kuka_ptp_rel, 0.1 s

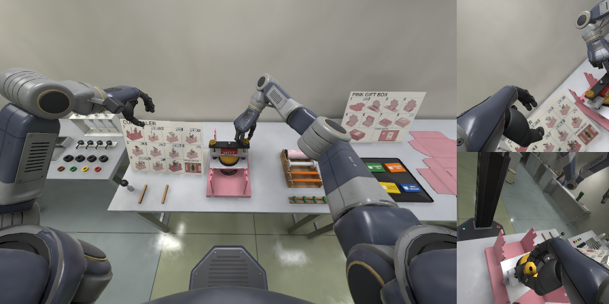R joints 3 80 -71 18 102 -104 -110, 571 -76 1003, -4 -3 -100, -63 77 0, 22, tips 16 28 124, 24 65 125, 6 65 125, -10 43 56, -22 42 51. L joints 67 70 -52 112 66 -82 16, 503 270 1193, 25 -7 -97, -93 25 -26, 42, tips 16 -18 124, 24 -75 125, 6 -76 125, -10 -40 66, -21 -39 60. Torso joints 656. Base. Head 0 52. Camera 110 1 1510, 61 0 -79, 0 -100 0

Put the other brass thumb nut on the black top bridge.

R: PTP_REL {A1 -0.38, A2 -0.09, A3 0.01, A4 -0.72, A5 -0.12, A6 0.13, A7 -0.44}
R: GRIP(7.4)
L: GRIP(42.4)
